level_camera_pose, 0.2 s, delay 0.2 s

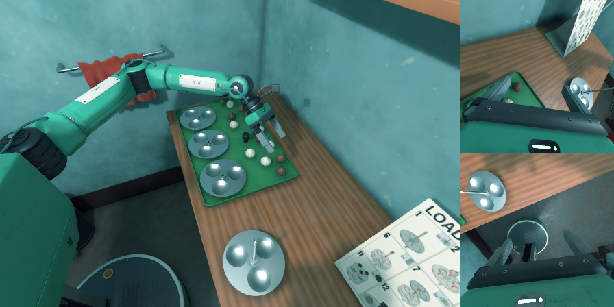R -62 404 -33, 0 100 0, 16 0 -99, 110. L 130 526 522, 54 66 -51, -46 -28 -84, 110. Base. Camera 706, -3 74 67, 100 4 0
R484601242500600500516500401110 L532632381554566449454472416110 B500500500

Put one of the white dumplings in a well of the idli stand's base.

R485601242500600500516500401110 L529641391547581465447494415110
